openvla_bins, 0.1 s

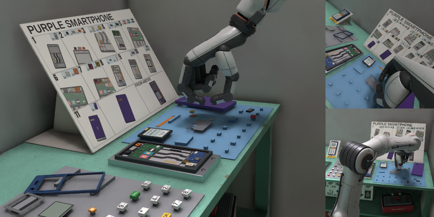R 108 -6 939, 4 98 20, -97 -1 26, 1, tips 25 49 153, 26 81 155, 9 61 104, -14 57 92, -30 56 83. Base. Camera 1098, -5 -95 -30

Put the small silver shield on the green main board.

130 127 132 128 134 131 8 128 128 128 128 128 128 128 128 128 128 128 128 128 128 128 128 128 128
